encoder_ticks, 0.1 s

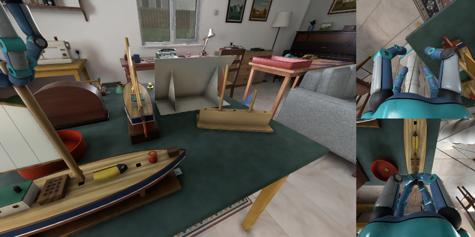R joints 95 16 -68 85 94 -94 -42, 390 57 298, -1 2 -100, -64 77 2, 4, tips 0 -9 122, 9 0 122, 0 9 122, -9 0 122. L joints 56 83 -72 132 -103 73 69, 322 330 146, 0 0 -100, 100 8 0, 53, tips 0 33 123, 33 0 123, 0 -34 123, -33 0 123. Torso joints 482. Base. Head -28 32. Camera 156 -42 337, 75 -40 -53, -47 -88 0
3133,2230,1277,3018,3116,975,1573,4,0,-9,122,9,0,122,0,9,122,-9,0,122,2684,2987,1224,3551,878,2878,2829,53,0,33,123,33,0,123,0,-34,123,-33,0,123,482,0,0,2048,1730,2412

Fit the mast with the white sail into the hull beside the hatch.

3126,2228,1274,3015,3110,983,1574,0,0,20,97,-30,0,81,0,-30,80,31,0,80,2684,2986,1224,3551,878,2878,2829,53,0,33,123,33,0,123,0,-34,124,-33,0,123,482,0,0,2048,1731,2412
